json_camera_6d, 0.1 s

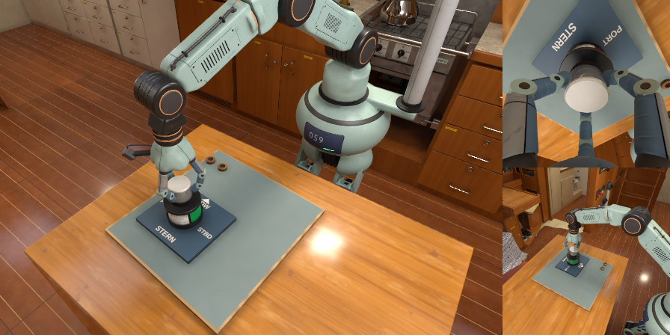R -170 49 797, 0 73 68, 40 -63 67, 47, tips 0 -31 146, 28 16 146, -29 16 146. Base. Camera 713, 0 -73 -68
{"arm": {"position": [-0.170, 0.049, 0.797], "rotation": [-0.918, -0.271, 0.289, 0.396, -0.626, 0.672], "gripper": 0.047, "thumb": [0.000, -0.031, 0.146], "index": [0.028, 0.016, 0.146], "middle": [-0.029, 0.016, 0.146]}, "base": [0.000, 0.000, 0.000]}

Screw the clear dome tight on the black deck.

{"arm": {"position": [-0.169, 0.049, 0.797], "rotation": [-0.840, -0.371, 0.396, 0.542, -0.573, 0.615], "gripper": 0.033, "thumb": [0.000, -0.015, 0.140], "index": [0.006, 0.006, 0.138], "middle": [-0.008, 0.007, 0.138]}, "base": [0.000, 0.000, 0.000]}
